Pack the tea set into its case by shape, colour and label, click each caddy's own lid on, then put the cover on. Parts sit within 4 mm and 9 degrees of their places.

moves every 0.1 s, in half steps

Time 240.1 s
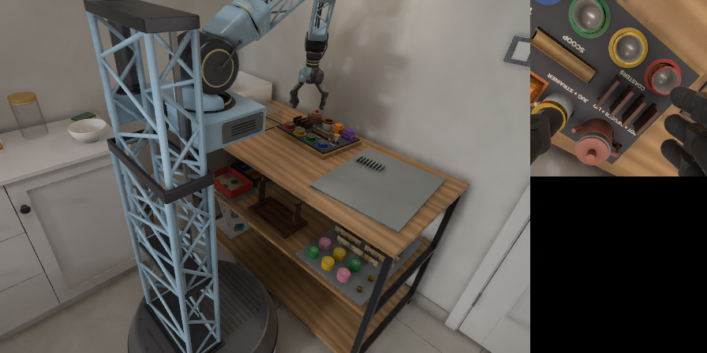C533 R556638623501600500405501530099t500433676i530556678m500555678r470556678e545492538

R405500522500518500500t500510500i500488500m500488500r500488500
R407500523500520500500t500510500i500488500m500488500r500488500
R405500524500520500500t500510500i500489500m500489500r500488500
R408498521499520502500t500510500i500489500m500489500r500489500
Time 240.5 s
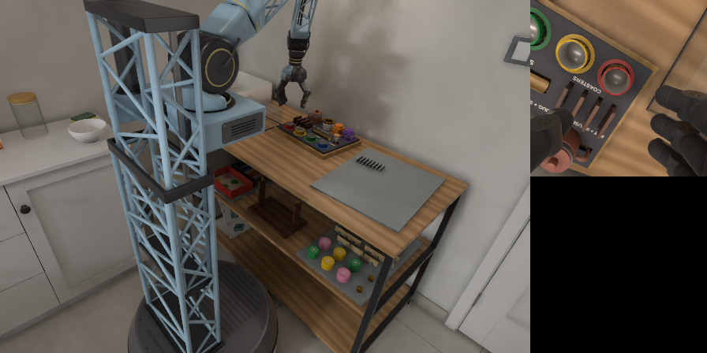C533 R537639627501600500410501543074t500444676i530542678m500541678r470542678e534488545

R407498523499518502500t500510500i500489500m500488500r500489500
R407500523500518503500t500511500i500489500m500494500r500489500
R407500523502518501500t500512500i500495500m500495500r500495500
R408500521500518500500t500512500i500496500m500496500r500496500
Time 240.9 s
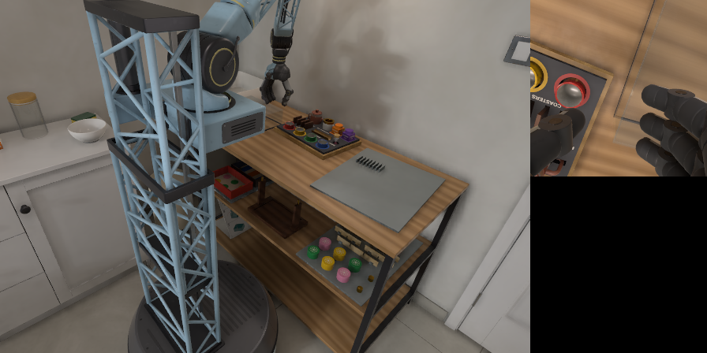C533 R519639632500600500416500554052t500456676i530530678m500531678r470530678e523486551

R405498522500518500500t500512500
R407500523499518502500t500501500i500499500m500499500r500499500
R407498523500516500500t500504498i500496499m500496499r500496499
R407500523500516500500t500502500i500499500m500499500r500499500
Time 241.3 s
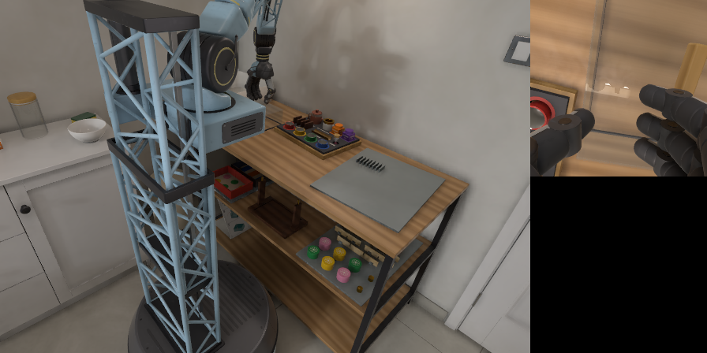C533 R500638636500600500423501564041t500464676i530528678m500528678r470528678e511485557

R404500523502514501500t500505500
R410504523500514503500
R425510517500510500500t500501500
R443518512500508500500t500506498i500497499m500497499r500497499
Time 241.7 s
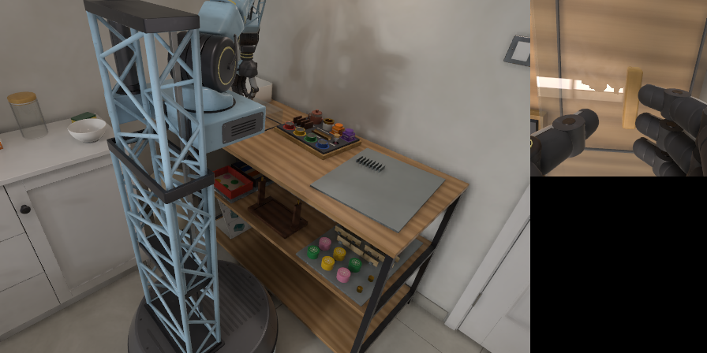C533 R482639640500600500430500571036t500468676i530527678m500527678r470527678e499486563

R468516507t500501500i500501500m500501500r500501500
R490508502t500503500i500499500m500499500r500499500
Rt500500501i500502500m500502500r500502500
Ri500501500m500501500r500501500
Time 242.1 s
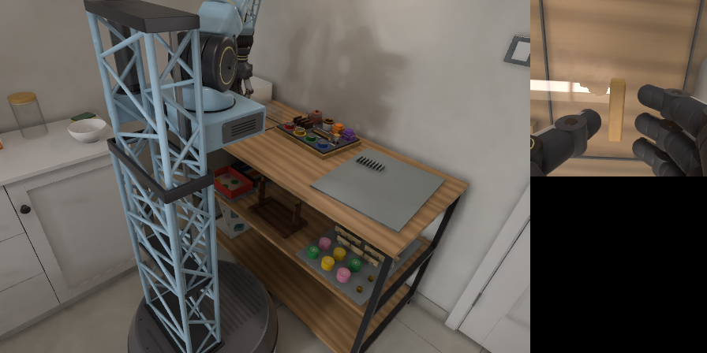C533 R478641641500600500431500573033t500471675i530527678m500527678r470527678e497487565

hold
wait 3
R501498498
hold
hold
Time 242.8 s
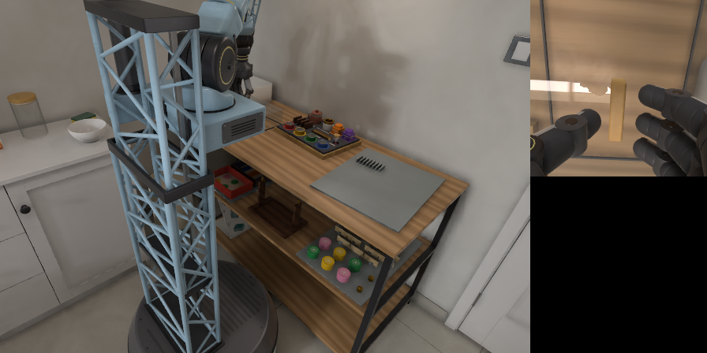C533 R478641640500600500431500573034t500470676i530527678m500527678r470527678e497487564

hold
R507520501500502500500t500502500i500499500m500498500r500499500
R513538503t500501500i500500501m500499500r500501500
R512548502t500506499i500497500m500497500r500498500
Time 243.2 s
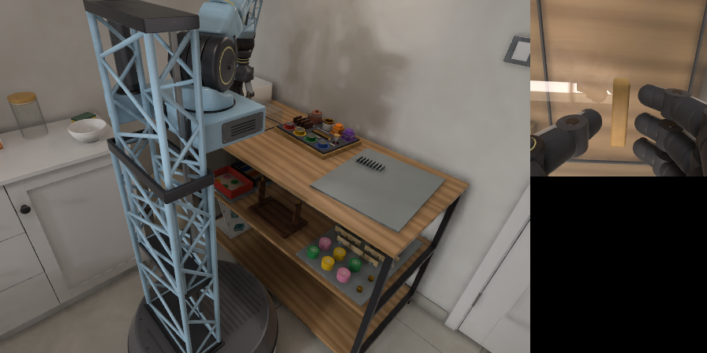C533 R480646641500600500432500573032t500471676i530527678m500526678r470527678e497489566

R506540502t500502500i500498500m500498500
R500524497t500504499i500498499
Rt500509498i500495499m500495499r500496499
R500500500t500499500i500501500m500501500r500501500
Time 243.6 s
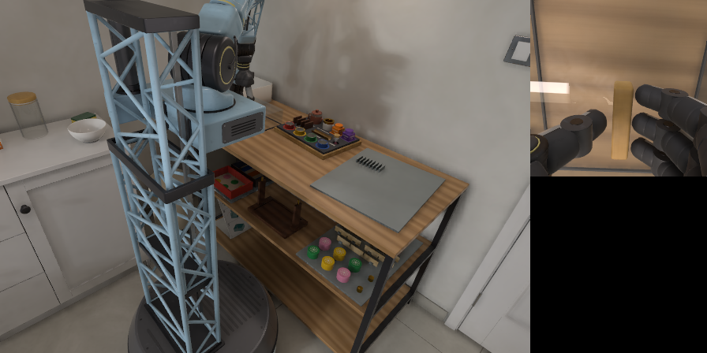C533 R480650641500600500432500573022t500478674i530523677m500523677r470524677e497493568

Rt500497501i500500501m500501501r500500501
Rm500502501
Rt500502501i500497500m500497500r500498500
Ri500495500m500495500r500495500
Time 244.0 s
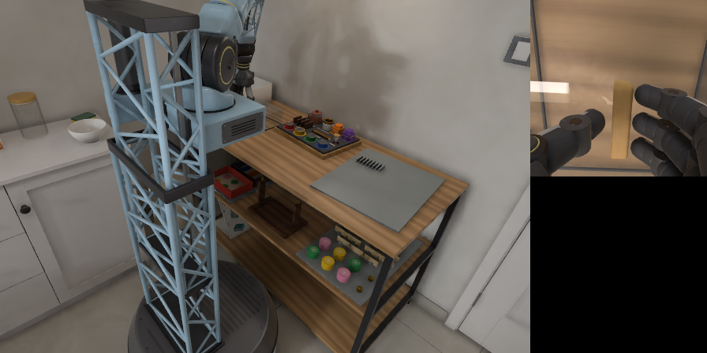C533 R480650641500600500432500573025t500475676i530523678m500523678r470524678e497493568

Rt500504500i500495500m500495500r500495500
Rt500505500i500495500m500495500r500495500
Rt500505500i500499500m500499500r500495500
Rt500505500r500495500
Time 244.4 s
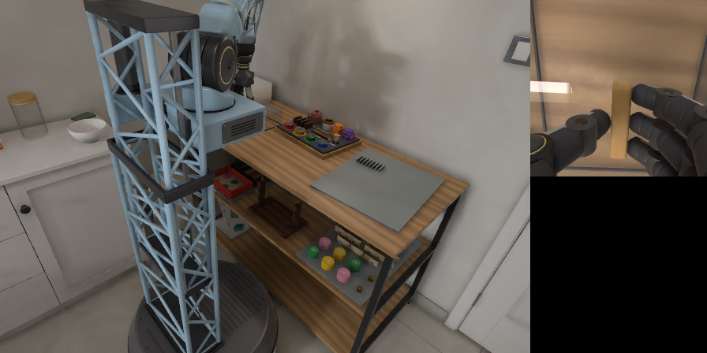C533 R480650641500600500432500573017t500480676i530520678m500520678r470520678e497493568

Rt500505500i500501500m500501500r500500499
Rt500504499i500496499m500496499r500497499
Rt500514494i500490497m500490497r500490497
Rt500523488i500484494m500484494r500484494
R500488500t500525487i500484494m500484494r500483494
R500466500t500526487i500484494m500484494r500483494
